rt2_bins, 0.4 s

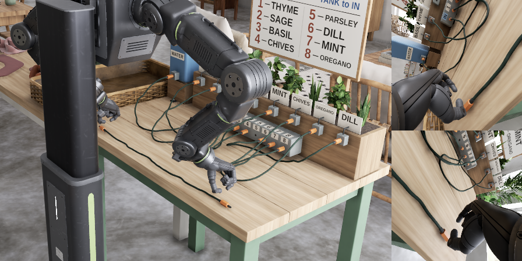R 178 -366 35, 1 -40 -91, 100 0 1, 8, tips 14 25 90, 14 55 92, 6 37 62, -8 34 56, -18 32 50. L 180 270 34, 1 41 -91, -100 0 -1, 9, tips 14 -24 91, 14 -55 92, 5 -37 62, -9 -34 56, -18 -33 51. Base. Camera -812 -1364 826, 60 69 -39, 76 -64 4

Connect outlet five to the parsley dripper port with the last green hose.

0 128 128 128 128 128 128 227 128 128 128 128 128 128 128 128 128 128 128 128 128 128 128 128 128 128 128 128 128 227 128 128 128 128 128 128 128 128 128 128 128 128 128 128 128 128 128 128
